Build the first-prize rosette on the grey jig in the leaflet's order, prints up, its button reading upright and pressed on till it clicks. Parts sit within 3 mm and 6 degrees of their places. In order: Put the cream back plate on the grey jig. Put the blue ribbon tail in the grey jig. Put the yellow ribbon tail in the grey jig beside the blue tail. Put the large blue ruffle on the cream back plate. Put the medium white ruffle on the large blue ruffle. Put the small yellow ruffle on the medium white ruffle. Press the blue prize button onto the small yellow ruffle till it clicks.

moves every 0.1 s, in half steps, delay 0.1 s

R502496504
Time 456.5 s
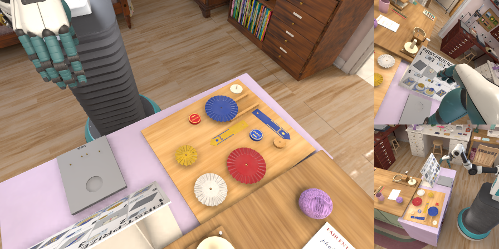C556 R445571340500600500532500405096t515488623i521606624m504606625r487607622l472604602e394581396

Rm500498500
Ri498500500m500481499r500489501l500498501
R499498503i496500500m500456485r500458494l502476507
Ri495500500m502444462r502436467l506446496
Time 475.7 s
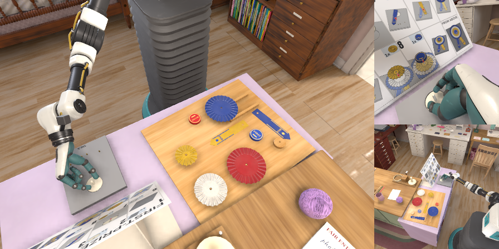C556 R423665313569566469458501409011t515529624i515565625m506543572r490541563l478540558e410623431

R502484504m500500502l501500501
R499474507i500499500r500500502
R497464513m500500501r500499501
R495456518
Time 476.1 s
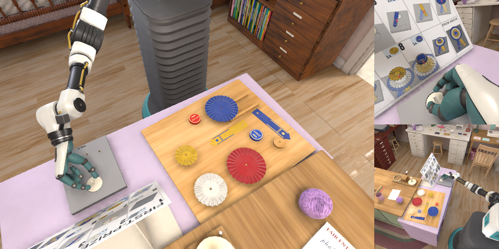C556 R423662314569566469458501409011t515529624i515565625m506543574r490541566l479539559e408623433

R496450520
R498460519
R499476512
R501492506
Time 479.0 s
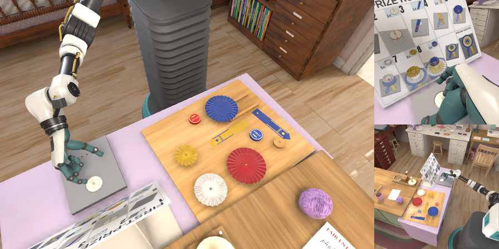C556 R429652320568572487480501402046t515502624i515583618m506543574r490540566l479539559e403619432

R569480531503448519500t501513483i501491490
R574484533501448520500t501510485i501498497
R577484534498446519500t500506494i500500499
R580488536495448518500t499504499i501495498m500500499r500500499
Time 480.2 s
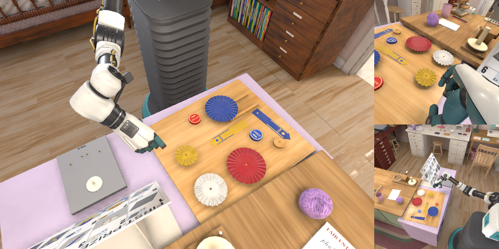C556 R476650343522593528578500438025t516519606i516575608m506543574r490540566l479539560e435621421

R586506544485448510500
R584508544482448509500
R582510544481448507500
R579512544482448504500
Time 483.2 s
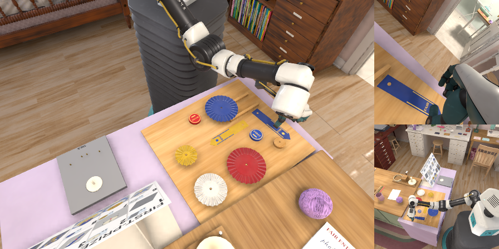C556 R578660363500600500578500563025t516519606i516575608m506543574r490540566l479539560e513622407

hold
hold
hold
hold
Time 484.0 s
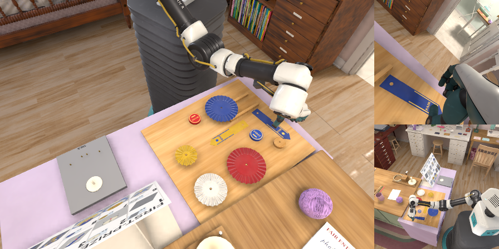C556 R578660363500600500578500563025t516519606i516575608m506543574r490540566l479539560e513621406

R495512498
R490524494
R490522494
hold
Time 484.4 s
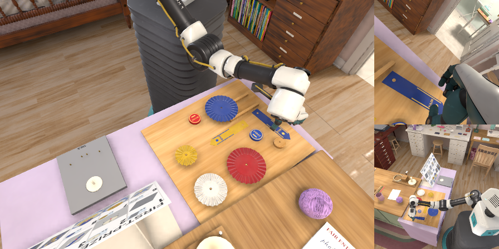C556 R577664362500600501578500563025t516519606i516575608m506543574r490540566l479539560e512621406

hold
hold
R498512505497502499500
R498528505
R498536505
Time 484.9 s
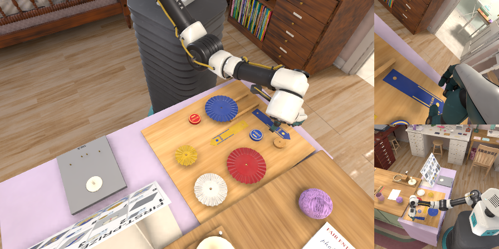C556 R577666362500600500578500562025t516519606i516575608m506543574r490540566l479539560e511623407

R499530503
R499522503
R499514503
hold
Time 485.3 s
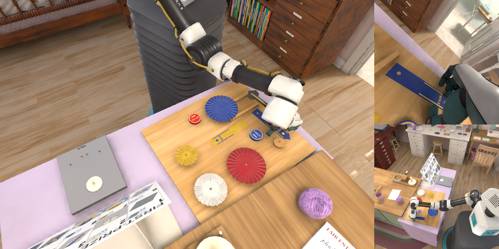C556 R577672362500600500578500562025t516519606i516575608m506543574r490540566l479539560e511623407

R499500503
hold
hold
Rt501504500i500496501
hold
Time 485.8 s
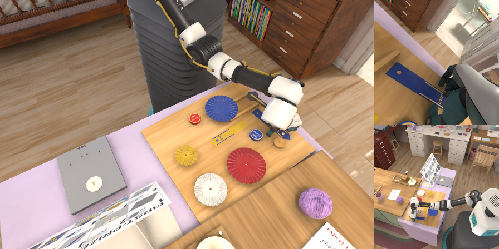C556 R577673362501600500578500562024t516520606i516574607m506543574r490540566l479539560e511623407

Rt501504500i501496501
Ri501495500
hold
Rt500502500i500495500
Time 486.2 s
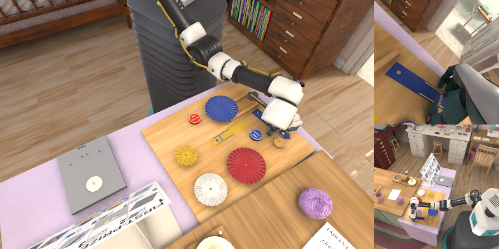C556 R577673362501600500578500562017t517524606i518568607m506543574r490540566l479539560e511623407

Rt500503500i500496501
Rt500501500i500498501
Rt500502499i500498499m500500499r500500499l500500499
Rt500505498i501494498m500500497r500500497l500500497
Rt501508497i502492496l501500497
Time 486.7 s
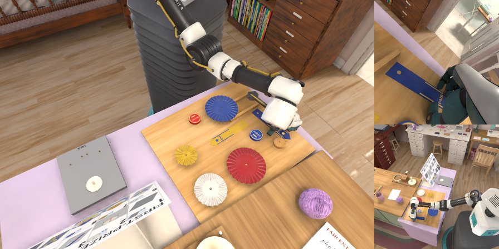C556 R577673362500600500578500562016t517524606i517567607m506543574r490540566l478539559e511623407

Rm500500497r500500497
R497496504t501509497i502489496m500500497r500500497l501501498
R498490505t500509497m500500497l501501498
R499484503m500500497r500500497l500500498
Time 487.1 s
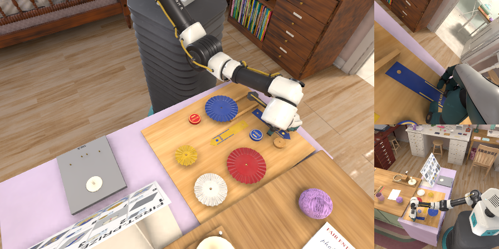C556 R577673362500600499578500562016t517525607i518567607m506544570r490540563l479540557e511623407

R499476503m500500497r500500497l500500498
R499468503
R499462503m500500497r500501497l500501498
R501460502
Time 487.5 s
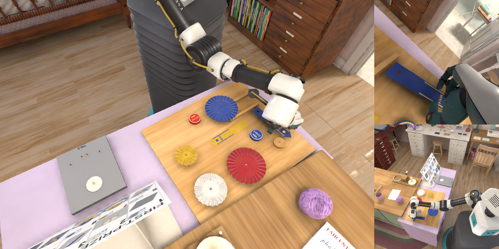C556 R576668362500600499578500562016t517525607i518567608m506544566r490540559l478540554e511623407

R501460502
R500468504m500501498r500501499l500501498
hold
R499494503
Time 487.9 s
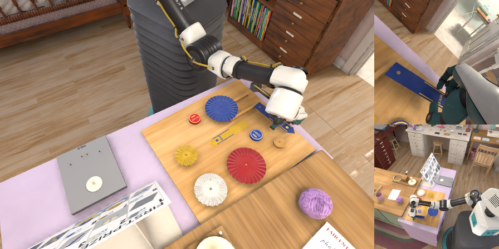C556 R577662362500600499578500562016t517525607i518567608m506544564r490541557l478541552e511622406

Rr500501499
hold
hold
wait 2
R499498503
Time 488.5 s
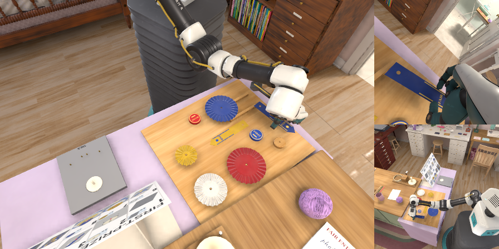C556 R577662362500600499578500562016t517525607i518567608m506545563r490542556l478542551e511622406

hold
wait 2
B500500499
B496501491
B489502475
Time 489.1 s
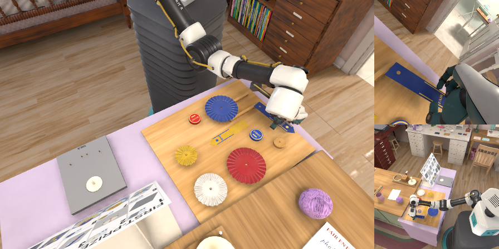C556 R575662361500600500579500562016t517525607i518567608m506545563r490542556l478542551e510622406

B481504458
B475506445
B470508435
B469508432
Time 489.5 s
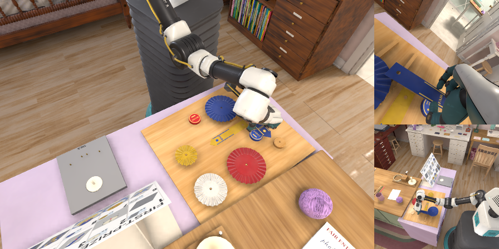C556 R548662359500600499587500549016t517525607i518567608m506545563r490542556l478542551e491623413

B471507434
B475506442
B480505453
B486503469
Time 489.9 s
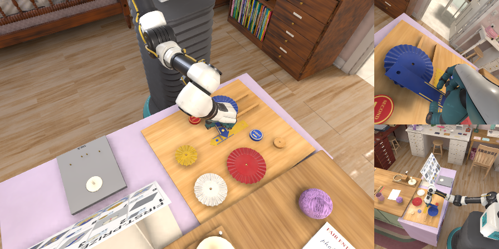C556 R519662361500600499594500534016t517525607i518567608m506545563r490542556l478542551e472622423

hold
hold
hold
hold
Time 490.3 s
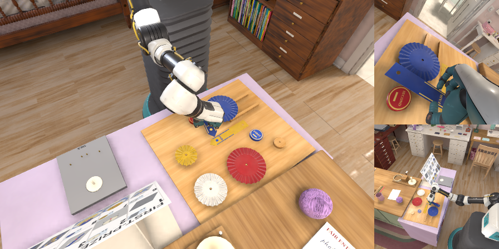C556 R515662361500600499595500531016t517525607i518567608m506545563r490542556l478542551e469622425

hold
hold
hold
hold
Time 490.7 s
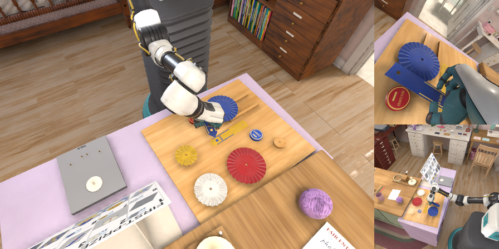C556 R515662361500600499595500532016t517525607i518567608m506545563r490542556l478542551e469622425

hold
hold
R499494503500502500500
R489484501500514500500
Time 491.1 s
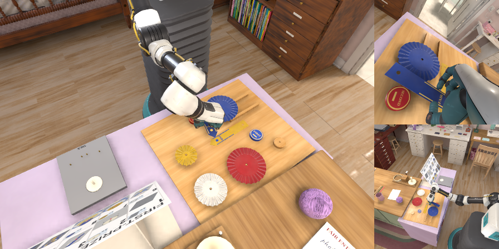C556 R515662361500600500595500531016t517525607i518567608m506545563r490542556l478542551e469622425

R477472498500530500500
R465460493500544500500
R457456490500552500500
R450456489500556500500
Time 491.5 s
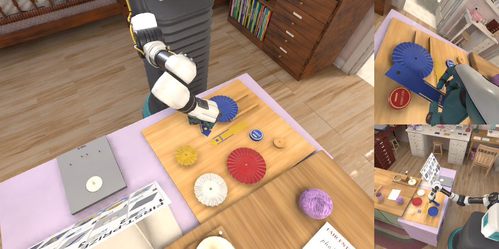C556 R509655359500600500600500504016t517525607i518567608m506545563r490542556l478542551e462628428

R448460490502558499500
R446464489503558501500
R442466486503558501500
R439468485500558500500
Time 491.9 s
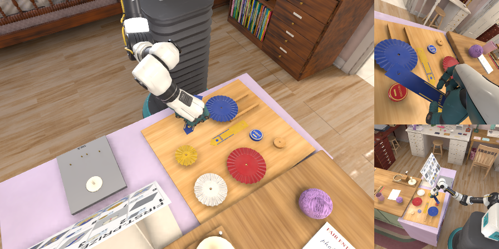C556 R497648357500600501593500464016t517525607i518567608m506545563r490542556l478542551e452633431

R439472485500558500500
R437476486500556500500
R435478485500556500500
R432482484500558500500
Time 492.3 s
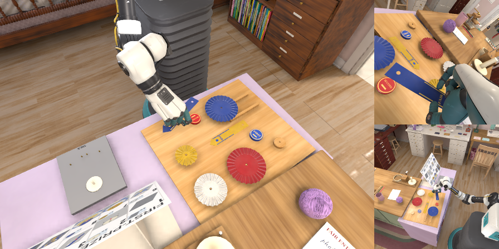C556 R484644353501600501572500431016t517525607i518567608m506545563r490542556l478542551e443635433

R432486484502558499500
R432490484500556500500
R432490484500556500500
R429494483500558500500
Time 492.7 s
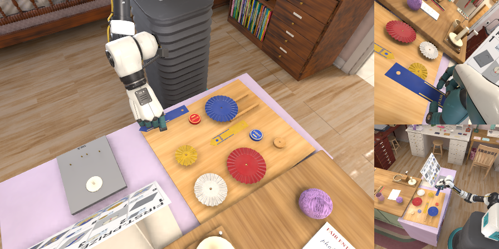C556 R470642349502600501539500408016t517525607i518567608m506545563r490542556l478542551e436636434

R429498483500558500500
R432502484501558502500
R433504486500558500500
R432508484500558500500
